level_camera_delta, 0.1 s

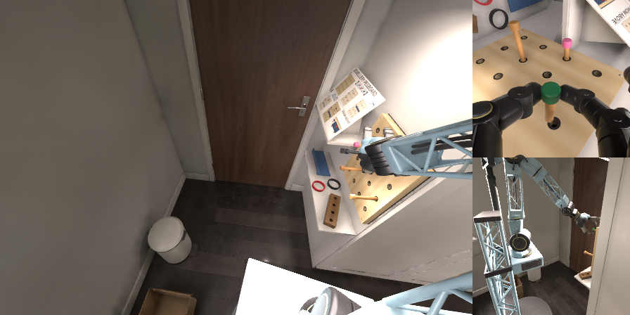R 514 487 475, 49 61 62, 17 -76 62, 16, tips 0 -22 175, 30 95 176, 0 18 177, -30 97 176. Base. Camera 939, 0 73 69, 100 0 0

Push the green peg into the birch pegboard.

R502498499492493497485t500525488i500500500m500461479r500500500 B500500500
